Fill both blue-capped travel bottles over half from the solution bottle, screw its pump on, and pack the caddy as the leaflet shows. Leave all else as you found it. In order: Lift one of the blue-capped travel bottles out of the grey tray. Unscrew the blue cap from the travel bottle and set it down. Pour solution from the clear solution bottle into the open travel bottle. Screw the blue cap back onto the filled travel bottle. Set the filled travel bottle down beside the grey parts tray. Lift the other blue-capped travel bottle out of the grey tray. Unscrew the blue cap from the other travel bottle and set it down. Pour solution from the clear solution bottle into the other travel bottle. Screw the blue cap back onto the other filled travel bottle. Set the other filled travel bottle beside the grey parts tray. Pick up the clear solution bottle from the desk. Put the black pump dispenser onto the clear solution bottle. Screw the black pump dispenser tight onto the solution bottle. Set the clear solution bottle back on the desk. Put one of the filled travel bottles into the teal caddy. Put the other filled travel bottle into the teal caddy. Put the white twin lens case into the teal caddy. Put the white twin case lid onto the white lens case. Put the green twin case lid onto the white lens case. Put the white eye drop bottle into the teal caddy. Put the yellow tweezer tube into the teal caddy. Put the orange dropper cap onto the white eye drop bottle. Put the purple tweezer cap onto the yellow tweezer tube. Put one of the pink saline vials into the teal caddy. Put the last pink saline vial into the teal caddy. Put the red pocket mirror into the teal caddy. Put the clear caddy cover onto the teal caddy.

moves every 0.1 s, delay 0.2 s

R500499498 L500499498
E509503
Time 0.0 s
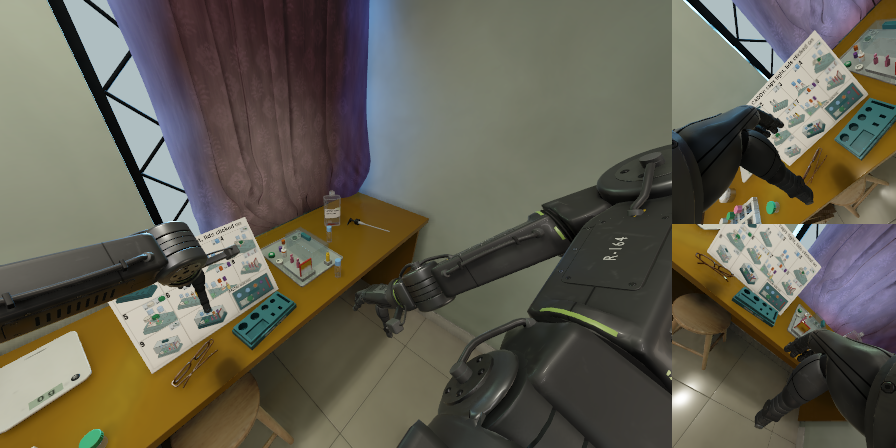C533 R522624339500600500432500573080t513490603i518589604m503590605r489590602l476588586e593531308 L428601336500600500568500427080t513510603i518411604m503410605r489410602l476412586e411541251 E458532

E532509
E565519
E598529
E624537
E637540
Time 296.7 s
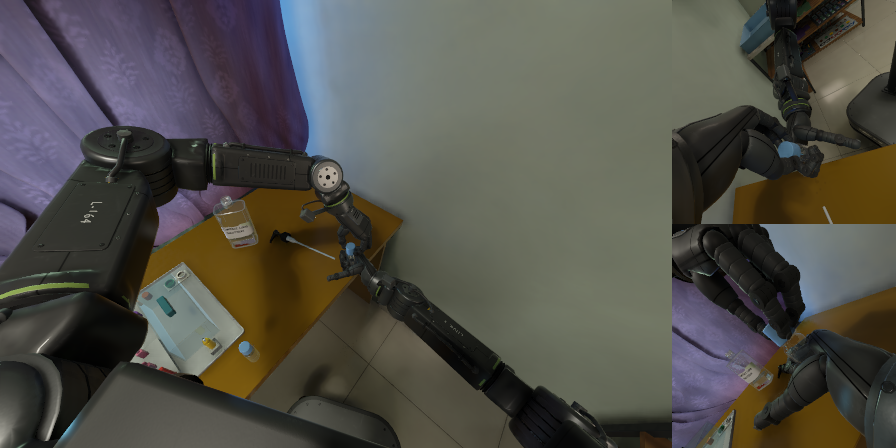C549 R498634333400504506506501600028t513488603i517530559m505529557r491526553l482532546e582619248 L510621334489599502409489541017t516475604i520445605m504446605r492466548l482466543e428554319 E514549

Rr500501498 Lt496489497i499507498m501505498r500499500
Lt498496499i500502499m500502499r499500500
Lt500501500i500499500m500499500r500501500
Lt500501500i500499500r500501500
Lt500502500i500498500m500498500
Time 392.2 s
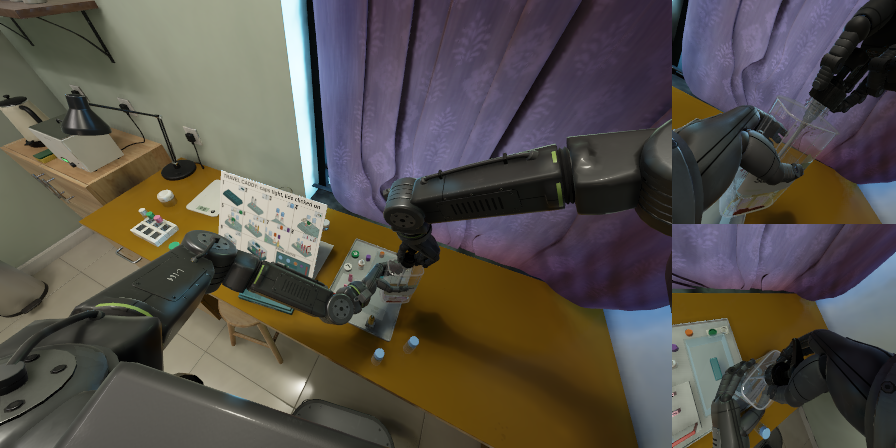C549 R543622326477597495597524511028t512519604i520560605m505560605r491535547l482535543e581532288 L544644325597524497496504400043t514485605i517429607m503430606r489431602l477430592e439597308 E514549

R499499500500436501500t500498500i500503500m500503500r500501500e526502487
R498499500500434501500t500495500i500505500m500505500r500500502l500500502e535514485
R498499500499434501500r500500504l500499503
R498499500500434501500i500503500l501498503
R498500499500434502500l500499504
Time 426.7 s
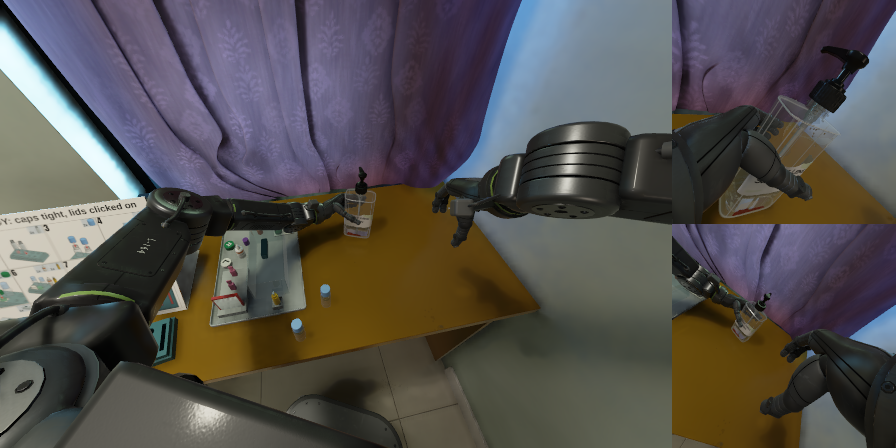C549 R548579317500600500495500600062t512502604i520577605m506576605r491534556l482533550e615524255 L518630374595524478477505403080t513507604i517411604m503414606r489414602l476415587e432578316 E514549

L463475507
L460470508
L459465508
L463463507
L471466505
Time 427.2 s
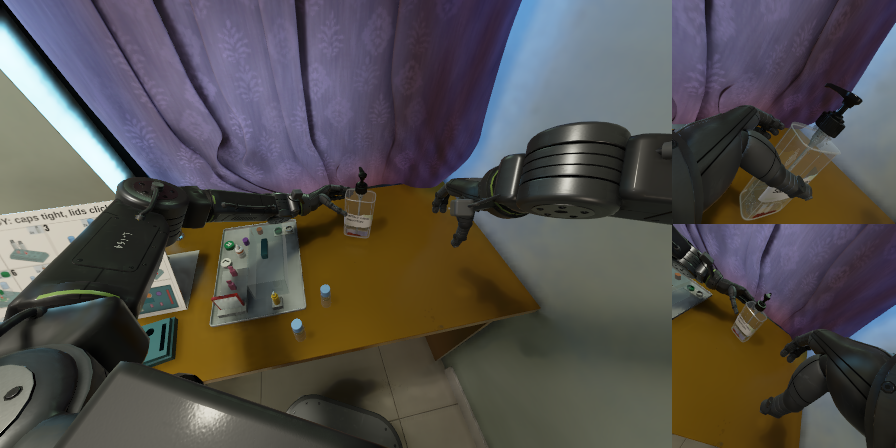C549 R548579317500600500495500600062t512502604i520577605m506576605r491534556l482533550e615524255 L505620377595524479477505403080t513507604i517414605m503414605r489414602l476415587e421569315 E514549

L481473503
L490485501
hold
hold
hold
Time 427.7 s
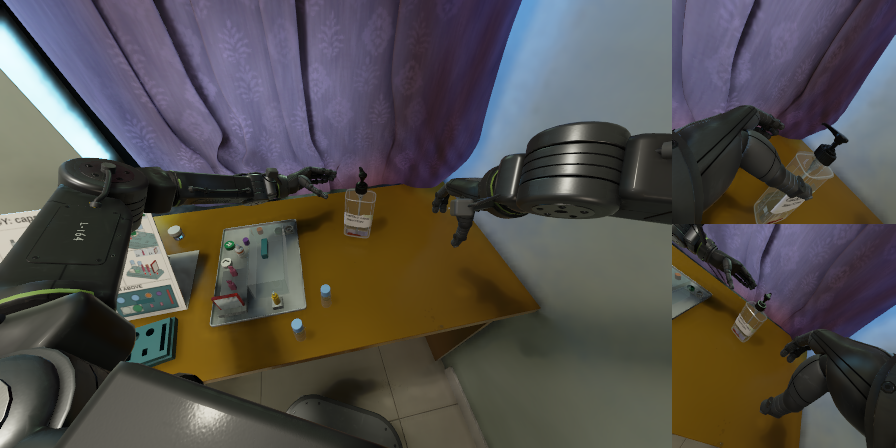C549 R548579317500600500495500600062t512502604i520577605m506576605r491534556l482533550e615524255 L495609380595524479477505403080t513507604i517414605m503414605r489414602l476415587e415562313 E514549

L500499499
hold
hold
hold
L504493495503497507500
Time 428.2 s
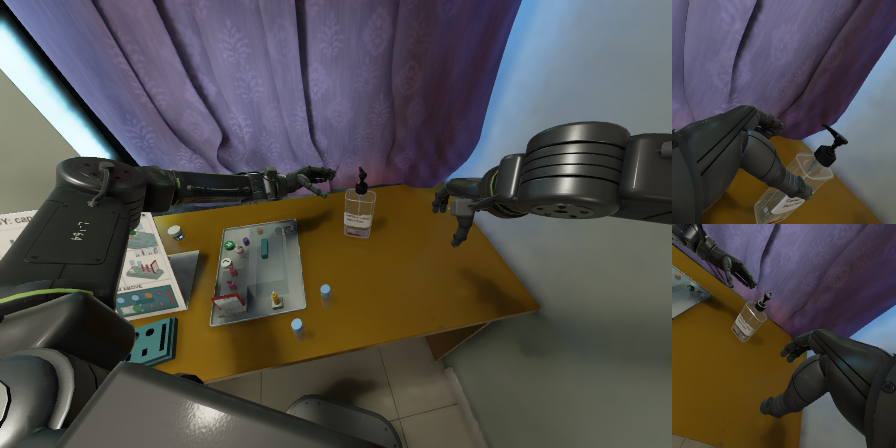C549 R548579317500600500495500600062t512502604i520577605m506576605r491534556l482533550e615524255 L495609380595524478477505403080t513507604i517414605m503414605r489414602l476415587e415562313 E514549

L507487489505494513500
L509479479508493522500
L510475471509494529500
L508473463509497534500
L505474459509500536500e489457489
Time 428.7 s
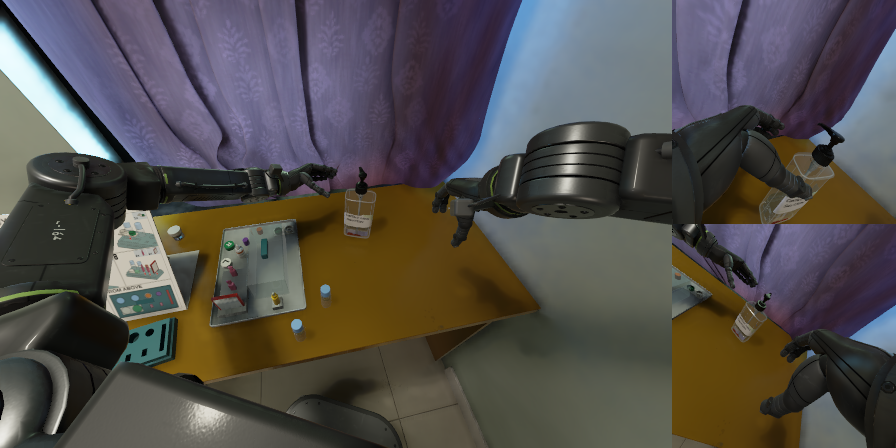C549 R548579317500600500495500600062t512502604i520577605m506576605r491534556l482533550e615524255 L496606377592537485481507402080t513507604i517414605m503414605r489414602l476415587e409558310 E514549

L501476456509503537500e496453491
L498479455508506538500e498460492
L493480454507509539500e501465493
L490482454506511538500e505465494
L488483457506511536500e508468496
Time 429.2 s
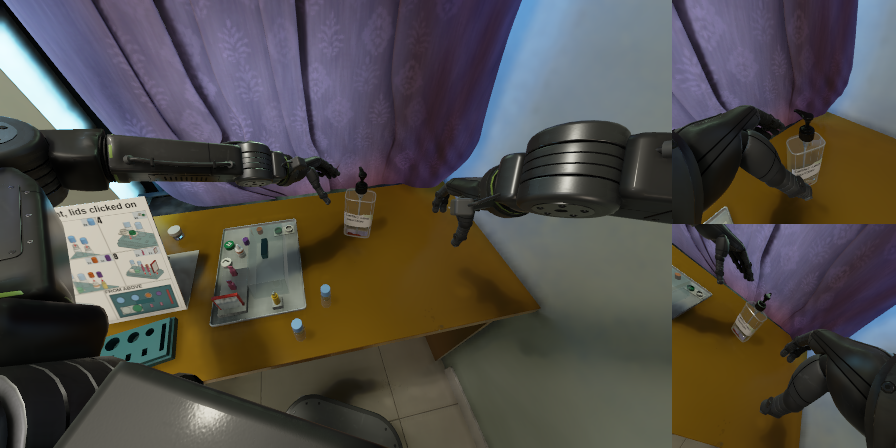C549 R548579317500600500495500600062t512502604i520577605m506576605r491534556l482533550e615524255 L497596361559580495478511403080t513507604i517414605m503414605r489414602l476415587e403541305 E514549

L487485462506511533500e509475498
L488488469505509528500e509482500
L490491477503507521500
L494495487502504513500
hold
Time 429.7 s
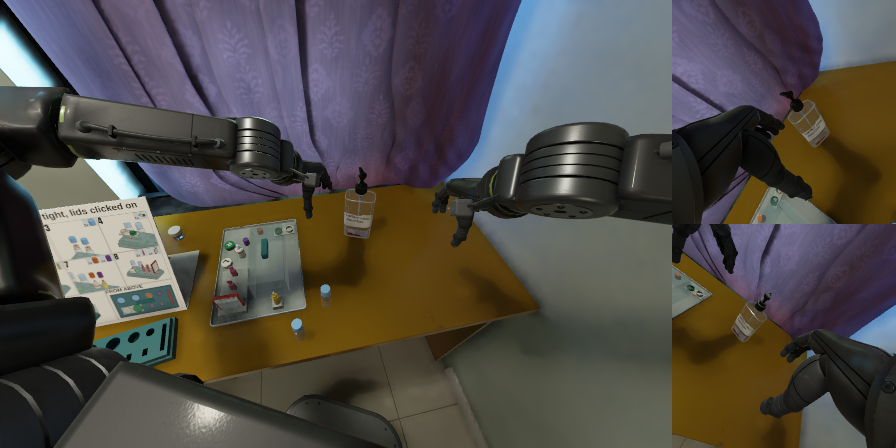C549 R548579317500600500495500600062t512502604i520577605m506576605r491534556l482533550e615524255 L490590343511599499460504409080t513507604i517414605m503414605r489414602l476415587e404530303 E514549

L500499498
hold
hold
hold
hold
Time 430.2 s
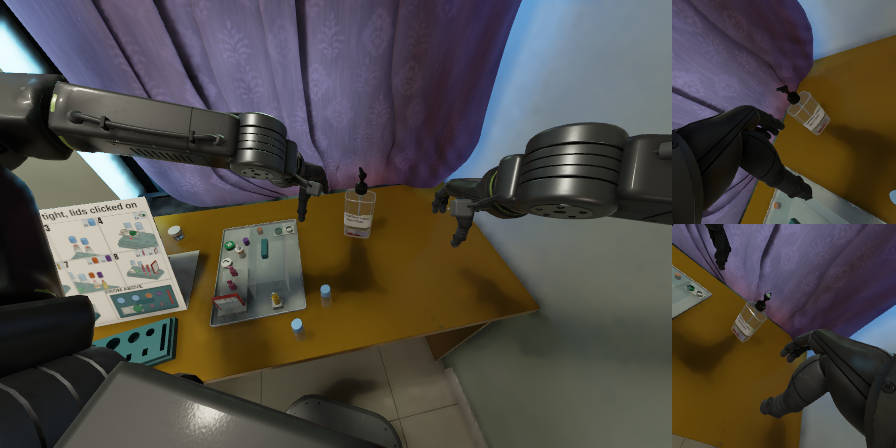C549 R548579317500600500495500600062t512502604i520577605m506576605r491534556l482533550e615524255 L489589340500600501456500410080t513507604i517414605m503414605r489414602l476415587e406528303 E514549

B500501502
B500503509
B499507520
B499511532
B498515543
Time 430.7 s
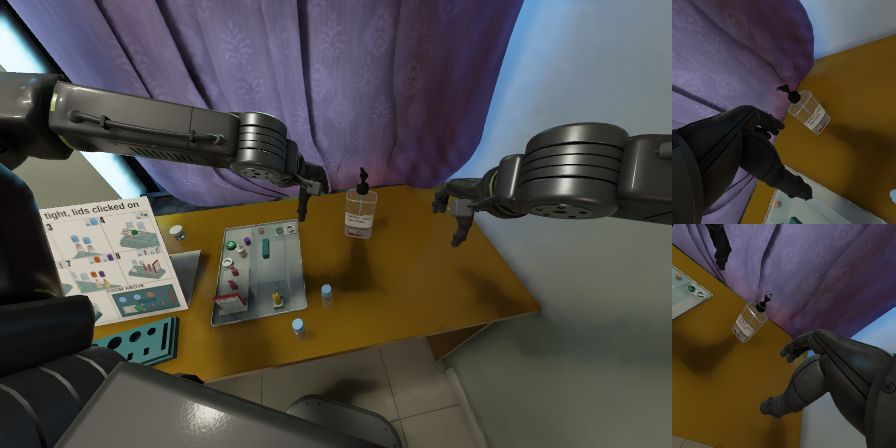C549 R548579317500600500495500600062t512502604i520577605m506576605r491534556l482533550e614524255 L489589340499600501456500410080t513507604i517414605m503414605r489414602l476415587e405527303 E514549

B497519553
B497522561
B497524568
B496525574
B496526577
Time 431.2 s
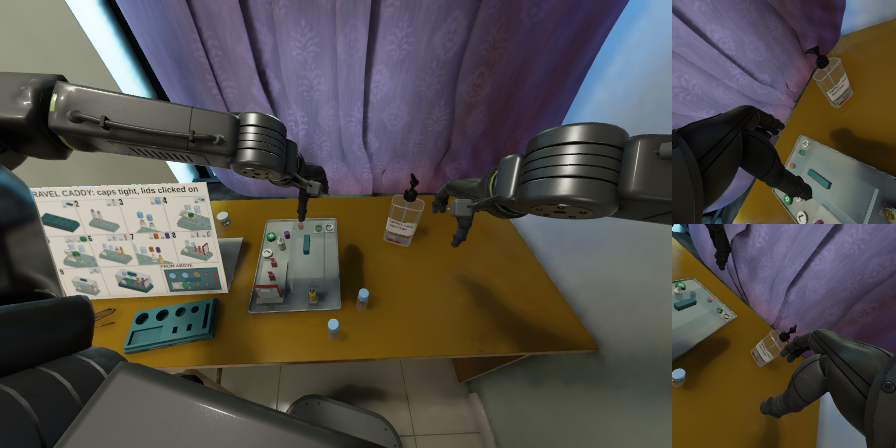C549 R548579317500600500495500600062t512502604i520577605m506576605r491534556l482533550e612524258 L489589340500600501456500410080t513507604i517414605m503414605r489414602l476415587e402527300 E514549

B496527578
B496527577
B496526574
B496525569
B497522563
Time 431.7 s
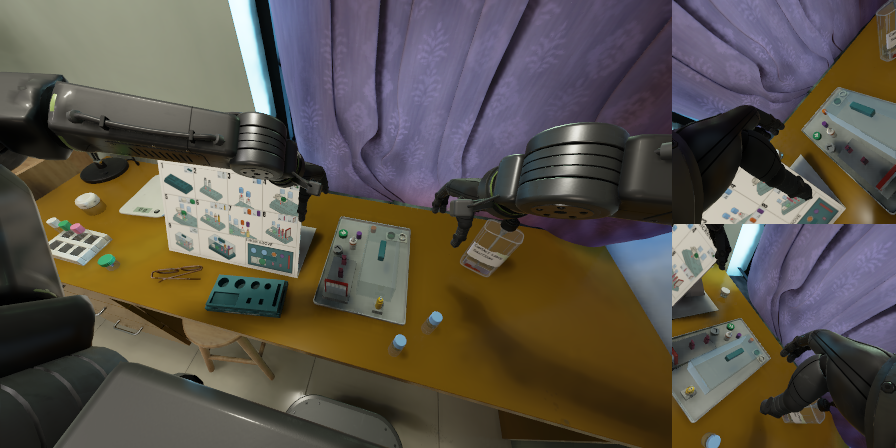C549 R548579317500600500495500600062t512502604i520577605m506576605r491534556l482533550e615524255 L489589340500600501456500410080t513507604i517414605m503414605r489414602l476415587e406527302 E514549

B497519556
B498516546
B499512535
B499508523
B499504512
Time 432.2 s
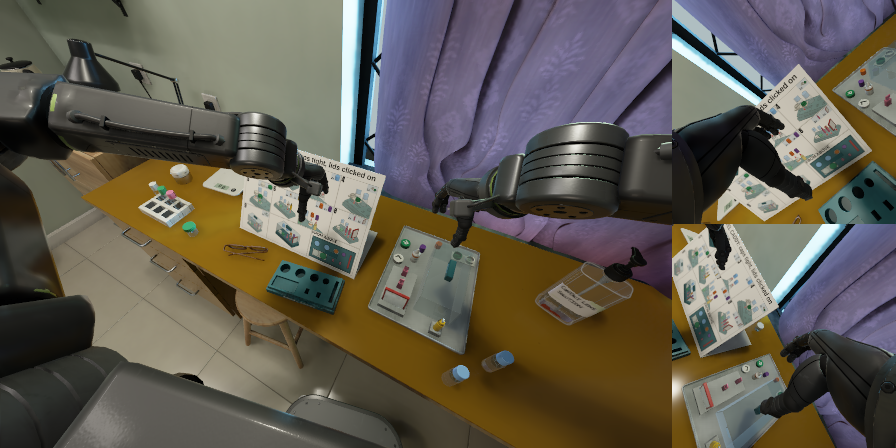C549 R549579317501600500495500600062t512502604i520577605m506576605r491534556l482533550e615524255 L489589340500600501456500410080t513507604i517414605m503414605r489414602l476415587e406527302 E514549

hold
hold
hold
hold
hold
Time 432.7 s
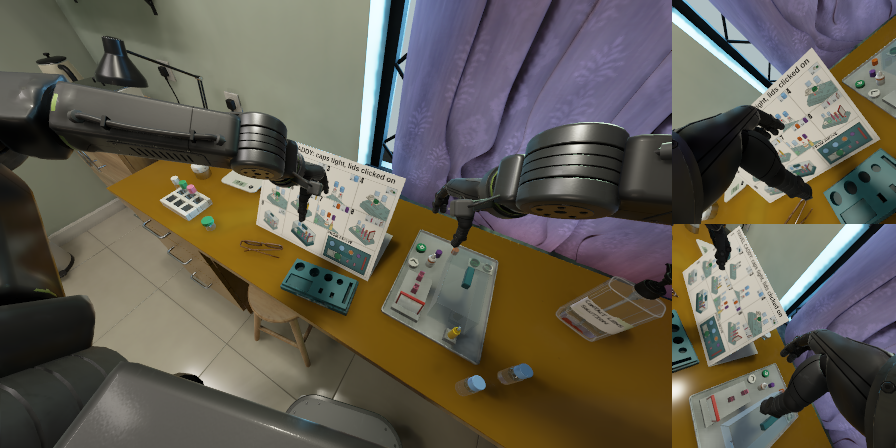C549 R548579317500600500495500600062t512502604i520577605m506576605r491534556l482533550e615524255 L489589340500600501456500410080t513507604i517414605m503414605r489414602l476415587e406527303 E514549

hold
hold
hold
hold
hold
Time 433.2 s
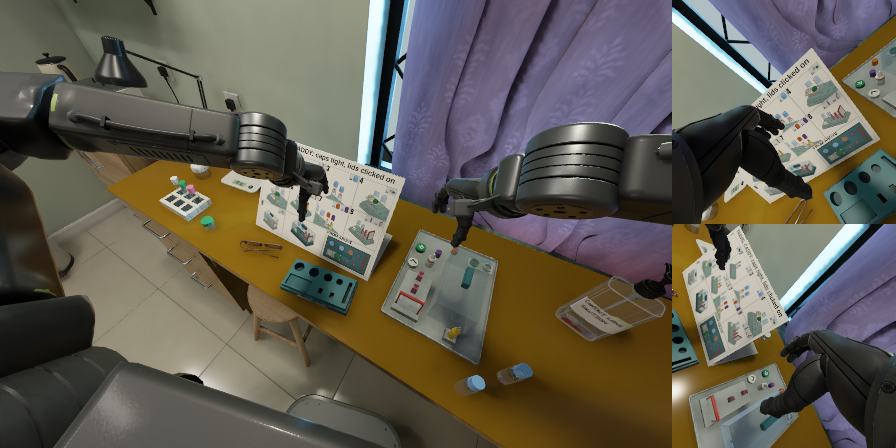C549 R548579317500600500495500600062t512502604i520577605m506576605r491534556l482533550e615524255 L489589340500600501456500410080t513507604i517414605m503414605r489414602l476415587e406527303 E514549

hold
hold
hold
hold
hold
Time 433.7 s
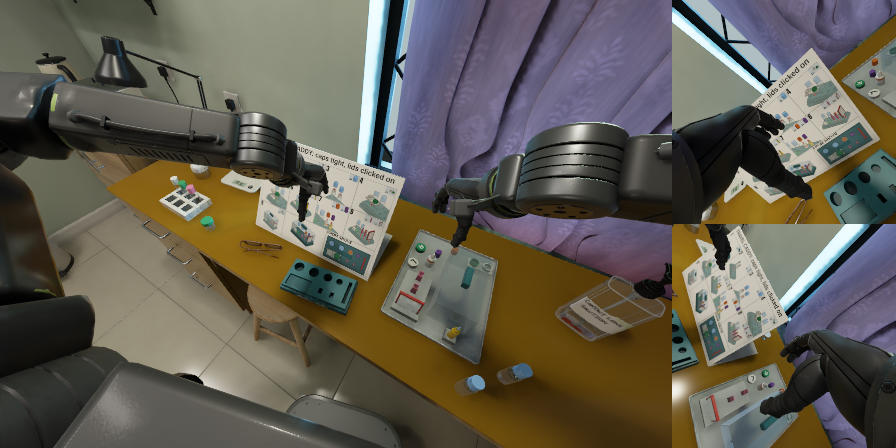C549 R548579317500600500495500600062t512502604i520577605m506576605r491534556l482533550e615524255 L489589340500600501456500410080t513507604i517414605m503414605r489414602l476415587e406527303 E514549

hold
hold
hold
hold
hold
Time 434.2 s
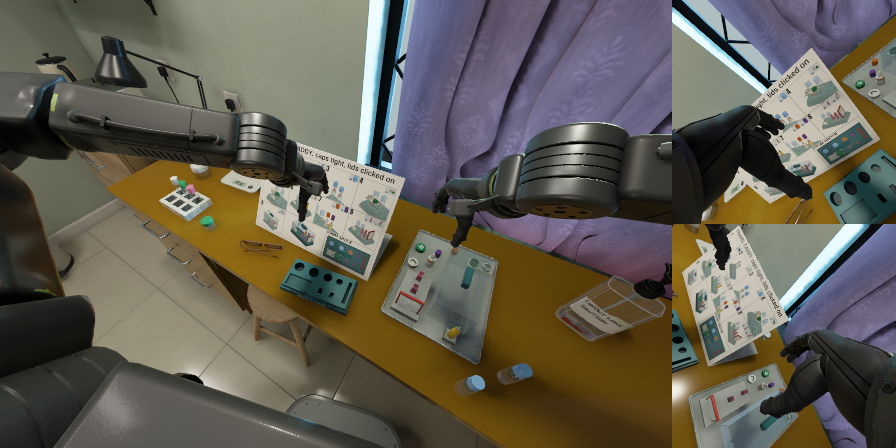C549 R548579317500600500495500600062t512502604i520577605m506576605r491534556l482533550e615524255 L489589340500600501456500410080t513507604i517414605m503414605r489414602l476415587e406527303 E514549

hold
hold
hold
hold
hold
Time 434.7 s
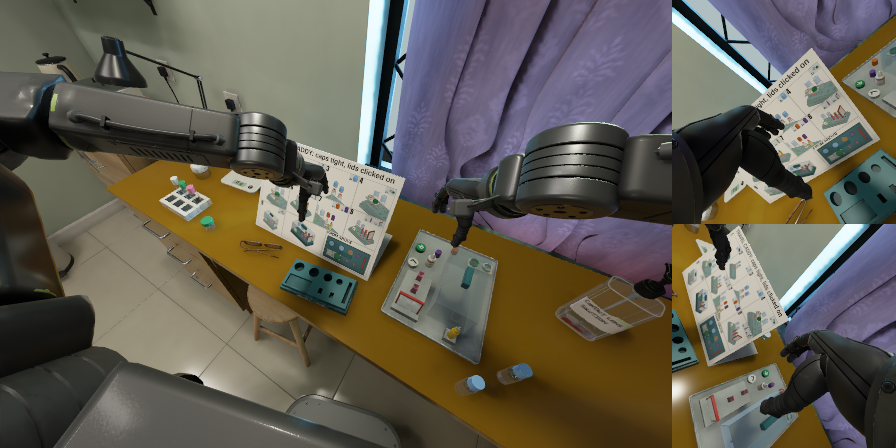C549 R548579317500600500495500600062t512502604i520577605m506576605r491534556l482533550e615524255 L489589340500600501456500410080t513507604i517414605m503414605r489414602l476415587e406527303 E514549

Li501500500r500502500
Lt500501500i501499500m501499500r500516499l501507503
Lt500502500i502497499m501497500r501541487l503530504
Lt500503499i502497499m502496500r502547466l506549487
Lr502532457l505543464
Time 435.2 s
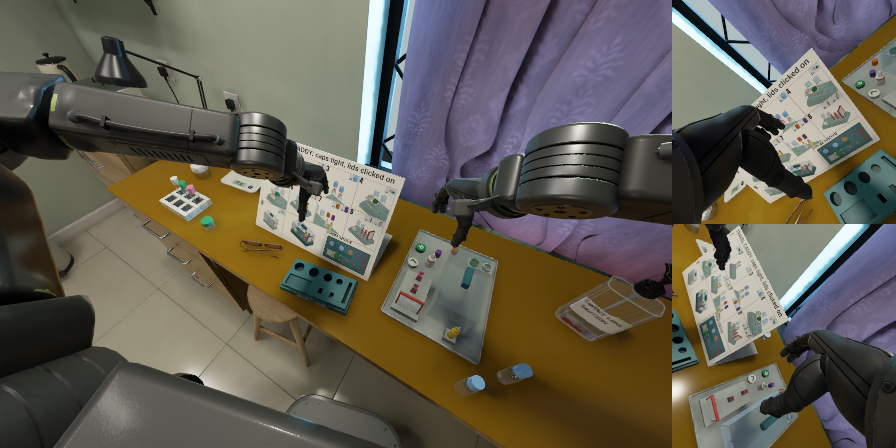C549 R548579317500600500495500600062t512502604i520577605m506576605r491534556l482533550e615524255 L489589340500600501456500410080t513508604i518413605m504414606r489425602l477420589e406527303 E514549

Lr502511468l503520461
Lr501501486
Ll500499494
Ll500499498
hold
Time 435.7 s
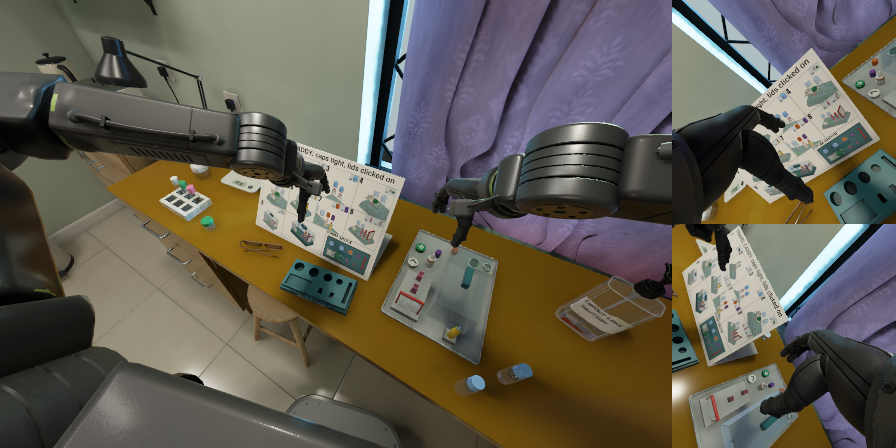C549 R548579317500600500495500600062t512502604i520577605m506576605r491534556l482533550e615524255 L489589340500600501456500410080t513510603i520412605m505410606r492466556l482468552e406527303 E514549

R504502497 L503501496500501500500t500490502i500505501m500504500
R514506494500498500500 L512505487500504500500t500485502i500510501m500510500
R526513489500497500500 L524510477500508500500t500484501i500510500m500511500
R539519485500495500500 L536516466500512500500t500489500i500506499m500511500
R548524481500495500500 L545519459500515500500t500490500i500507499m500512500e537498522
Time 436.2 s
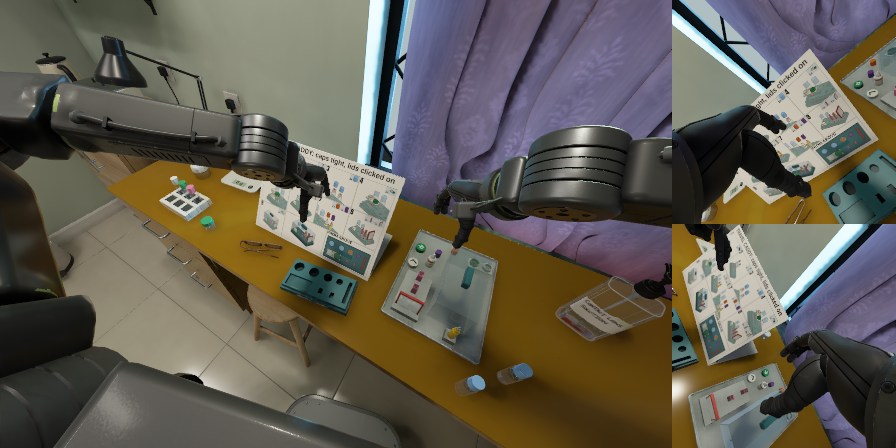C549 R550580316500600500494500600062t512502604i520577605m506576605r491534556l482533550e616525254 L490589339500600501455500411073t513502605i520418607m505415606r492466556l482467551e407527303 E514549

R554527479500494500500 L549522453500517500500i500510500m500512500e546499524
R556528478500494500500 L550522452500517500500t500486498i500503500m500503499r500500499l501500499e552502525
R556528478500493500500 L550522451499517499500t500500499m500501500e555508524
R555528478500493500500 L550523452499517499500t500502500i500503500m500502500e560510521
R552526480500494500500 L550523452499518499500t501485497i499512499m500511498r500500499l500500499
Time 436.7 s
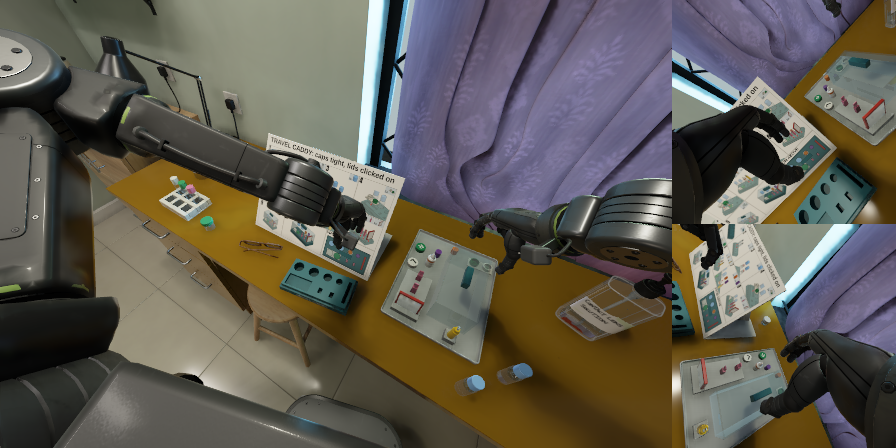C549 R570590309500600500486500599062t512502604i520577605m506576605r491534556l482533550e627540232 L508598322499600501437500423041t513485605i520431606m505432605r492466556l482467550e423527313 E514549

R546523482500495500500 L549523452500518499500t500501501i500500499m500501500r500500501l500501500
R537518485500496499500 L549522452500518499500i501500500m500499501r500500501e564519508
R526513489500497499500 L549523452500517499500m500497501l500500501e564520504
R513507493 L550523453499517499500t500504500e564520498
R505502497 L550523452499517499500e563522493
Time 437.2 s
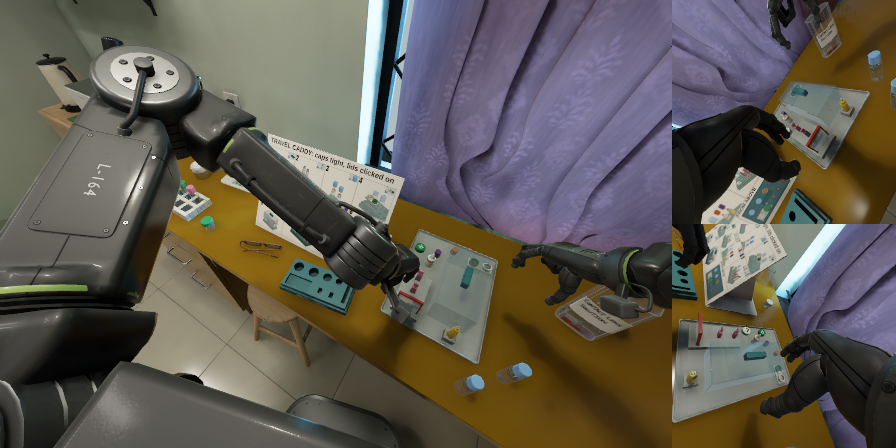C549 R594602300499600501476499597062t512502604i520577605m506576605r491534556l482533550e628555208 L533609299499600501417500444037t513484605i520434605m505434606r492466556l482468550e457534320 E514549

L550522453500517499500e557533491
L549522453500517499500e548550491
Re500499501 L547521455500517499500e540562489
L541520460500515499500e532563486
L530520470500511499500e522555486
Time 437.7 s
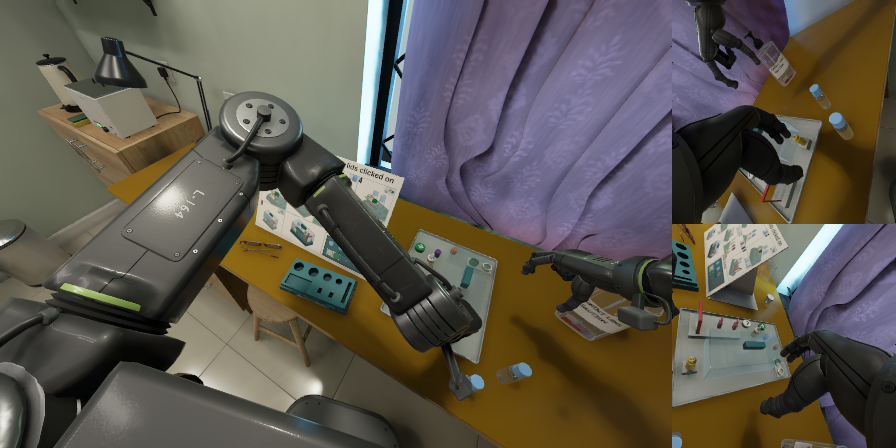C549 R596603299500600500476500597062t512502604i520577605m506576605r491534556l482533550e628555207 L553618280499600500406499465039t513487605i520435606m505434605r492466556l482467550e478545318 E514549

L519518481500507499500e512542489
L509511491
hold
L499501500
hold
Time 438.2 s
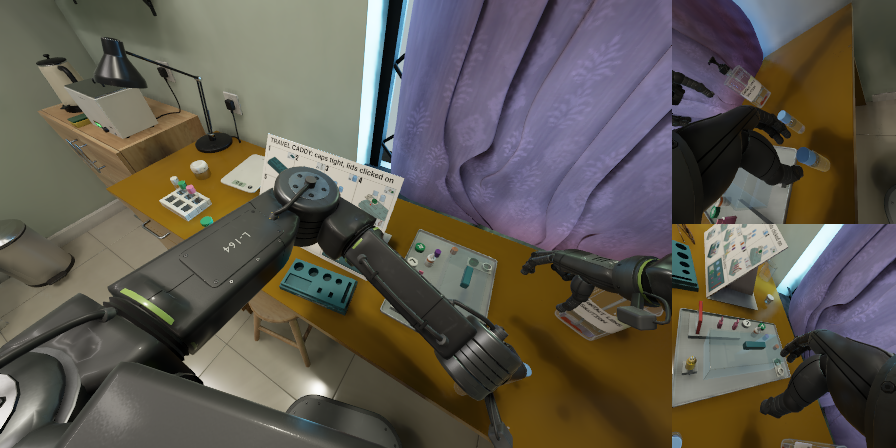C549 R596603300500600500476500597062t512502604i520577605m506576605r491534556l482533550e628555207 L566627268499600500402499481039t513487605i520435606m505434605r492466556l482467550e487566313 E514549

hold
hold
hold
L498500500
hold
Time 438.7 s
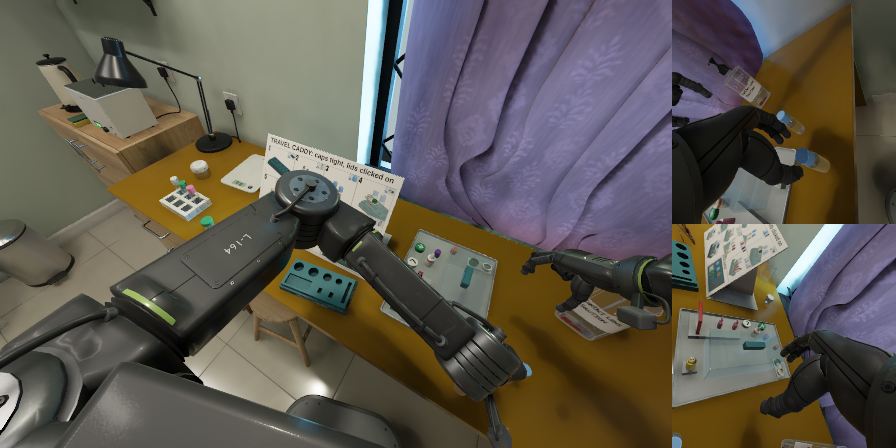C549 R596604300500600500476500597062t512502604i520577605m506576605r491534556l482533550e628555207 L566627268500600500402500481039t513487605i520435606m505434605r492466556l482467550e487567313 E514549

hold
hold
hold
hold
hold
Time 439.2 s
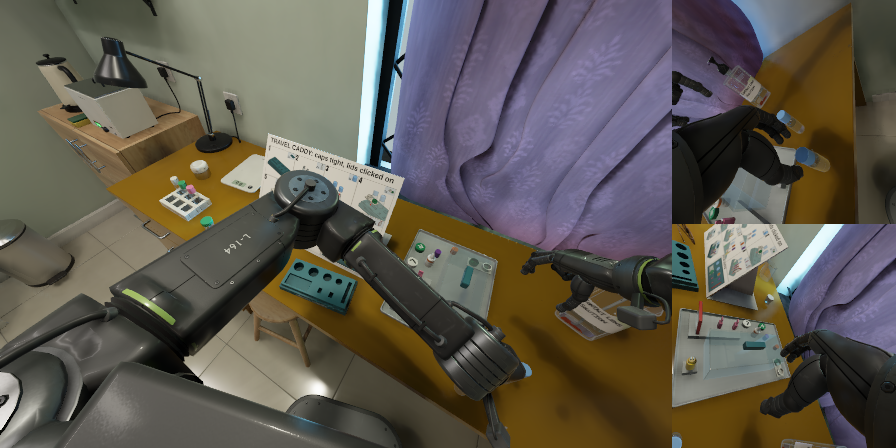C549 R596603300500600500476500597062t512502604i520577605m506576605r491534556l482533550e628555207 L566627268500600500402500481039t513487605i520435606m505434605r492466556l482467550e487567313 E514549

hold
L500509498e499515497
L501519497500500499500e497529494
L501525497e495537492
L500524498e494536491
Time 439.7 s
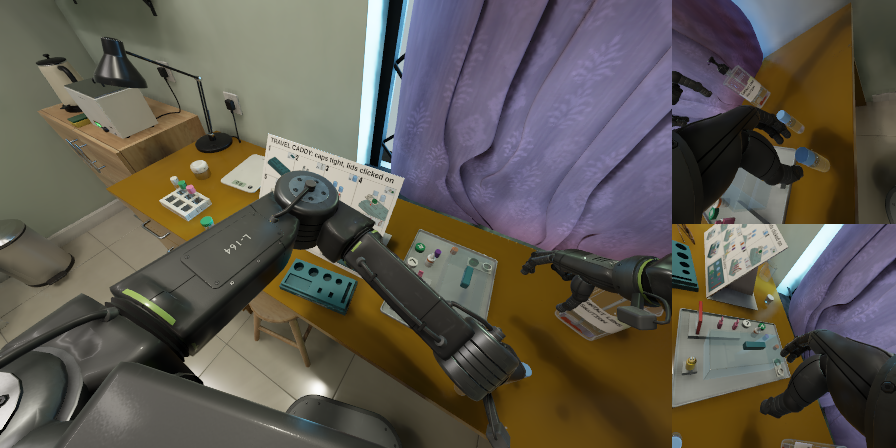C549 R596604300500600500476500597062t512502604i520577605m506576605r491534556l482533550e628555207 L566628268500600500402500481039t513487605i520435606m505434605r492466556l482467550e487568313 E514549

L499516498e494525494
L499508499
hold
hold
hold
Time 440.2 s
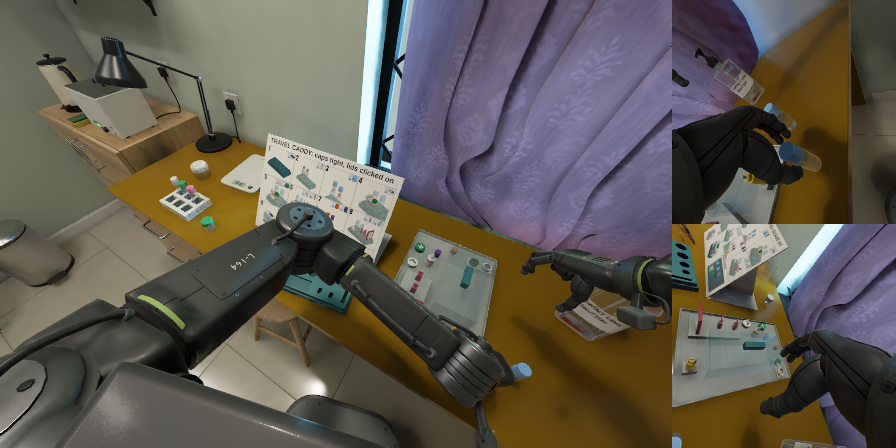C549 R596604300500600500476500597062t512502604i520577605m506576605r491534556l482533550e628555207 L567637268500600500402500481039t513487605i520435606m505434605r492466556l482467550e485581310 E514549

hold
Lt500495500i500505500m500505500
Lt500489500i500511500m500510500
Lt500488500i500513500m500512500
Lt500489500i499507500m500511500
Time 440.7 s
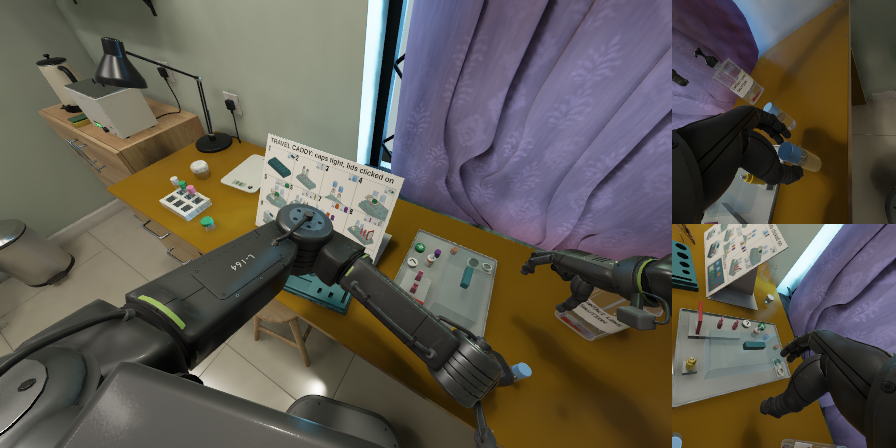C549 R596604300500600500476500597062t512502604i520577605m506576605r491534556l482533550e628555207 L567637268500600500402500481037t513486605i520436606m505436605r492466556l482467550e485581310 E514549

Lt500496500i499506500m500506500
Lt500496499i499504499m500502499r500500499l500500499
Lt501489496i499507498m499504497r500500498l500500498
Lt501486495m499505497r500500497
Lt501484495i499508497m500507497l501500498
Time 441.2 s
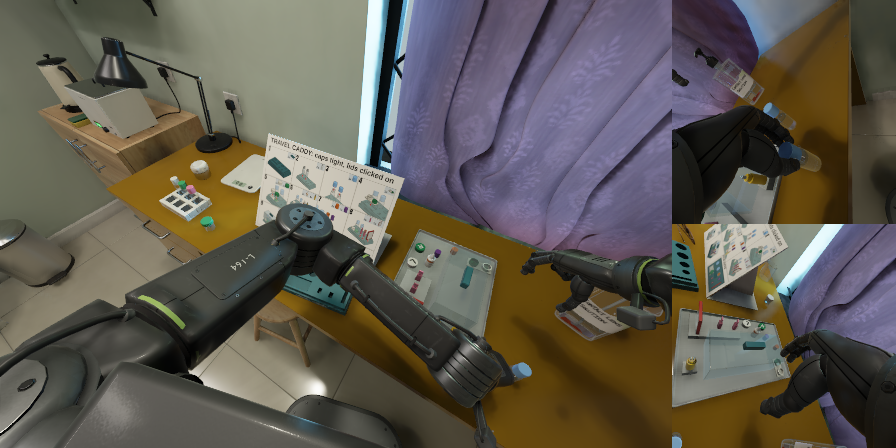C549 R596604300500600500476500597062t512502604i520577605m506576605r491534556l482533550e628555207 L567637268500600500402500481018t512478605i520447606m506446606r492466556l482467550e485581310 E514549

Li499509498r500500498l501500498
Li499509497r500500498
Lr500500498l500500498
hold
Lr500500498l500500498
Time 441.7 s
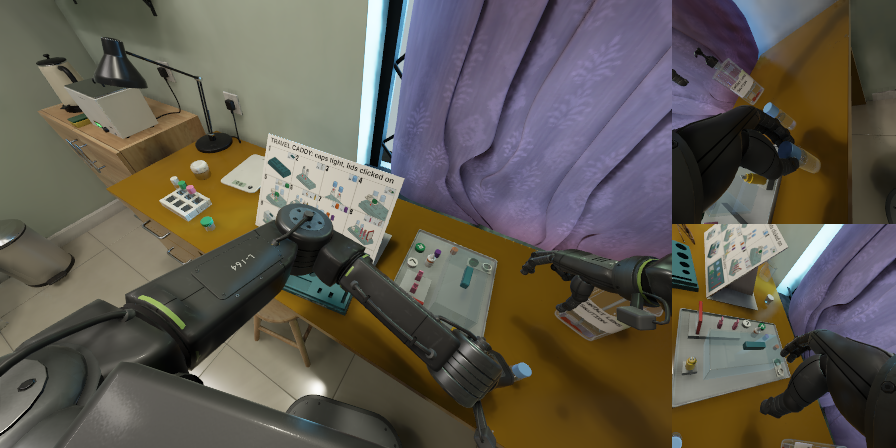C549 R596604300500600500476500597062t512502604i520577605m506576605r491534556l482533550e628555207 L567637268500600500402500481016t512476604i521448606m506447605r492466552l483467547e485581310 E514549

hold
Lt502485496r500500498l500499498
L499494499
R498499500 L499481499e497506499
R497499500499499499500 L494470503r499499499l500499499e489512500
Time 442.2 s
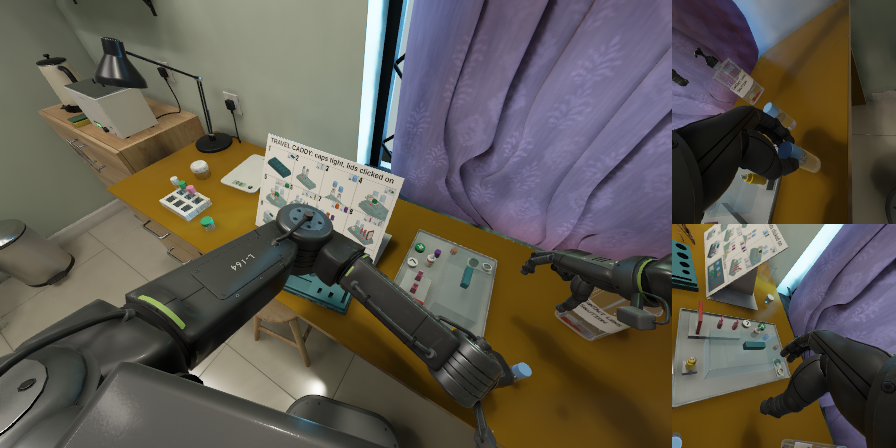C549 R596604300500600500476500597062t512502604i520577605m506576605r491534556l482533550e628555207 L567637268500600500402500481016t512476604i521448606m506447605r492466549l482466544e485581310 E514549

L481467513t502484495e474519504
L466474524t502482494i498510497m499508497e459513512
R498499500500500500500 L452485535t503480494m499509497r500499499
L445493541
R499499499 L441498544i497511497r500499499
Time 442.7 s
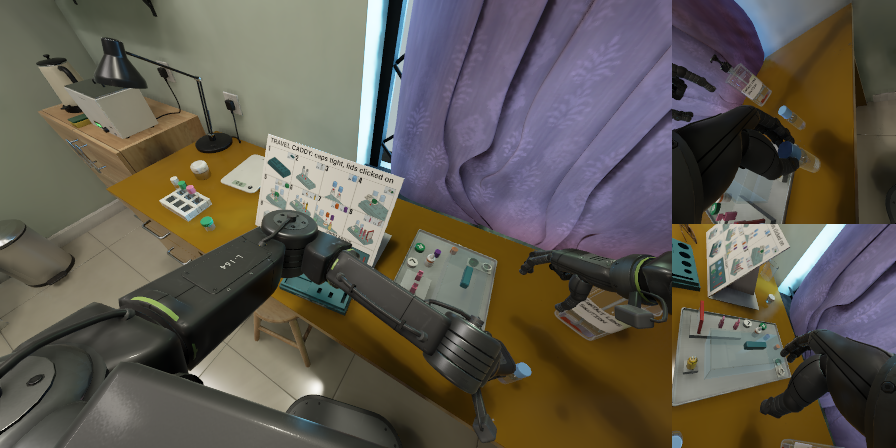C549 R596604300500600500475501597062t512502604i520577605m506576605r491534556l482533550e628555208 L562626271501600500402501481016t512476604i521448606m505447605r491465548l482465543e476586312 E514549

L440499544i497512496
L439499544
L439499544e424479499
L439499544e426475493
L440499544e428473487
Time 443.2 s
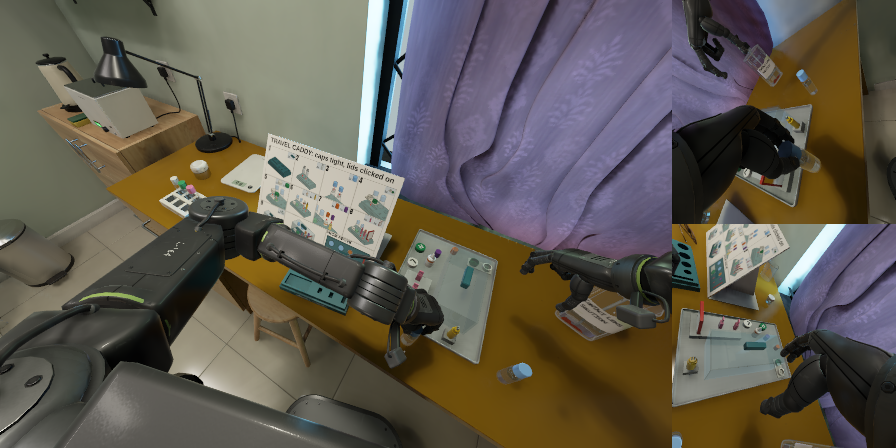C549 R596603300500600500475500597062t512502604i520577605m506576605r491534556l482533550e628555208 L537625290501600500402501481016t513476605i520447606m505447605r491464547l482465543e445582318 E514549

L440499544e432474481
L440499544t501481494e439473477
L440500544500499501500
L440499544
L440499544
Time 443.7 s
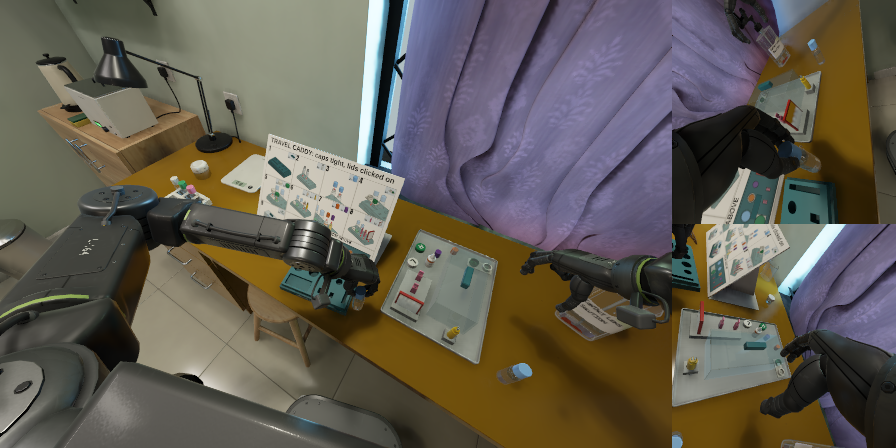C549 R596604300500600500475500597062t512502604i520577605m506576605r491534556l482533550e629555208 L511625309501600500402501481016t513476605i520447606m505447605r491464547l482465543e414571311 E514549

L442499543
L445499541
L451500536
L461503528
L472505519
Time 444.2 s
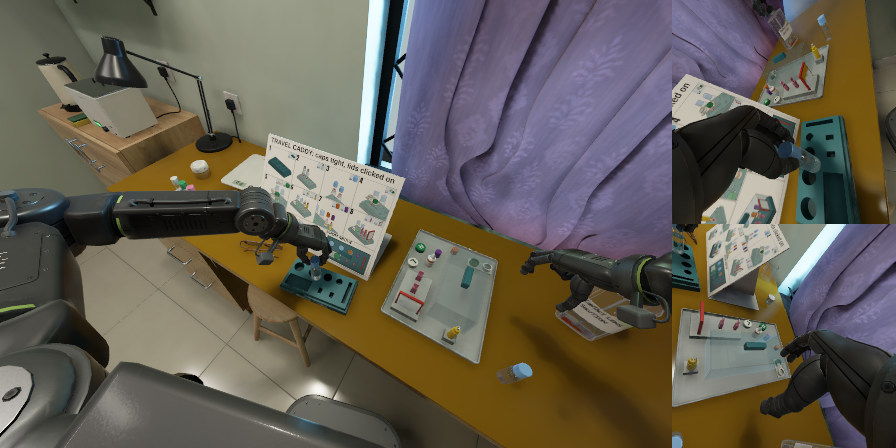C549 R596603300500600500475500597062t512502604i520577605m506576605r491534556l482533550e629555208 L485624329500600500402500480016t513476605i520448606m505447605r491464547l482465543e395564299 E514549

L485503510
L494501504
hold
hold
hold
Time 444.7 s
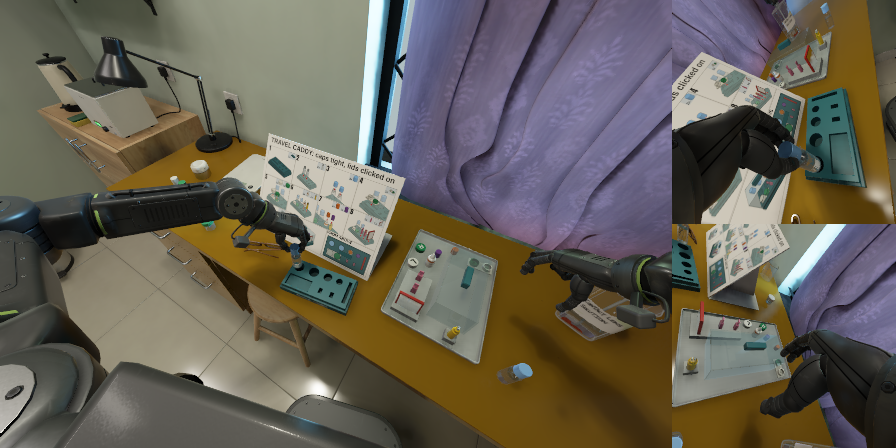C549 R596603300500600500475500597062t512502604i520577605m506576605r491534556l482533550e629555208 L474626337500600500402500480016t513476605i520448606m505447605r491464547l482465543e392563294 E514549

hold
hold
hold
L501499498
hold
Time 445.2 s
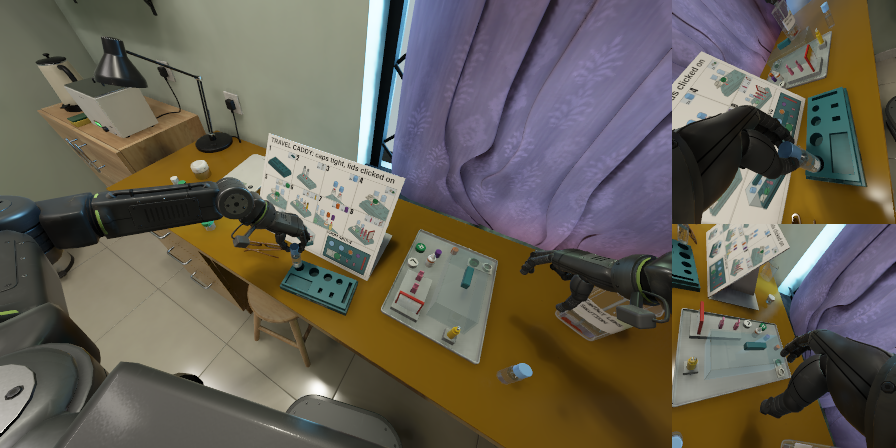C549 R596603300500600500475500597062t512502604i520577605m506576605r491534556l482533550e629555208 L474626337500600500402500480016t513476605i520448606m505447605r491464547l482465543e392563295 E514549

hold
hold
hold
hold
hold
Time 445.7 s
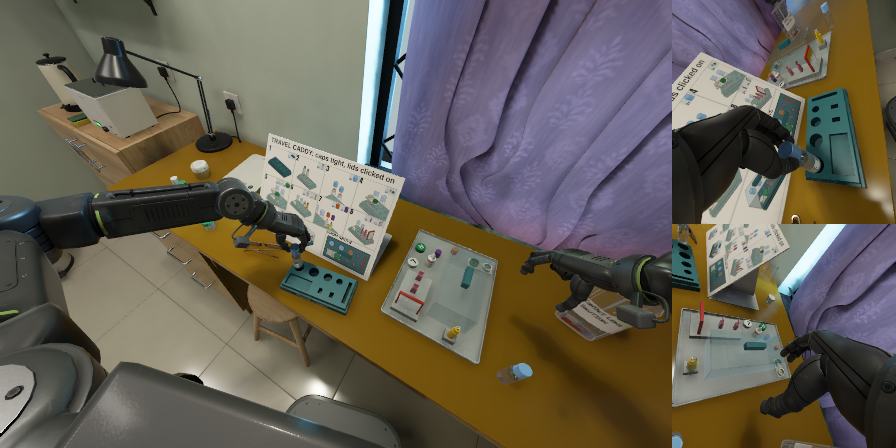C549 R596603300500600500475500597062t512502604i520577605m506576605r491534556l482533550e629555208 L474626337500600500402500480016t513476605i520448606m505447605r491464547l482465543e392563295 E514549

hold
Lt500481494i498510497l501501502
hold
Lt501481494
Ll501501501
